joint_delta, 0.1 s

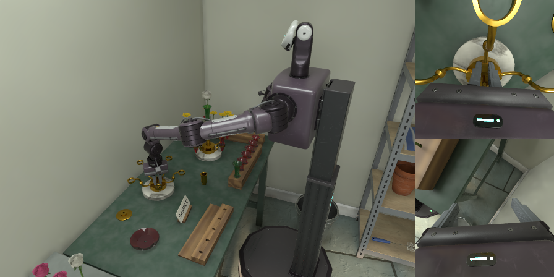R joints 16 10 52 89 41 -115 44, 379 -535 89, 26 27 -93, 71 -71 0, 110. L joints 80 38 -104 56 -69 4 63, 582 332 62, 1 0 -100, 73 68 1, 13. Torso joints 752. Base. Camera -219 1188 984, 44 -74 -51, -87 -50 -3

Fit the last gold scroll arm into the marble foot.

L498499500499501501500515 B500500500
